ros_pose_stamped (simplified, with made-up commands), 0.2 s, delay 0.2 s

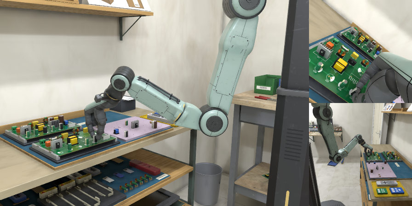R 555 188 63, 5 -1 -100, 98 -21 5, 3, tips 20 40 148, 21 70 150, 8 54 76, -13 52 67. Base. Camera -158 1022 418, 47 -86 -21, -87 -49 1
pose: {position: {x: 0.5553, y: 0.1883, z: 0.0632}, orientation: {x: 0.778, y: 0.628, z: 0.014, w: 0.019}}
gripper: {position: 0.0030}
thumb: {thumb_x: 0.0198, thumb_y: 0.0397, thumb_z: 0.1480}
index: {index_x: 0.0215, index_y: 0.0699, index_z: 0.1498}
middle: {middle_x: 0.0083, middle_y: 0.0537, middle_z: 0.0761}
ring: {ring_x: -0.0135, ring_y: 0.0516, ring_z: 0.0670}
base: {forward: 0.0000, left: 0.0000, turn_left: 0.000}

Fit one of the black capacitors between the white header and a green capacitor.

pose: {position: {x: 0.5554, y: 0.1884, z: 0.0615}, orientation: {x: 0.778, y: 0.628, z: 0.015, w: 0.019}}
gripper: {position: 0.0032}
thumb: {thumb_x: 0.0198, thumb_y: 0.0387, thumb_z: 0.1480}
index: {index_x: 0.0215, index_y: 0.0700, index_z: 0.1498}
middle: {middle_x: 0.0082, middle_y: 0.0528, middle_z: 0.0767}
ring: {ring_x: -0.0134, ring_y: 0.0508, ring_z: 0.0675}
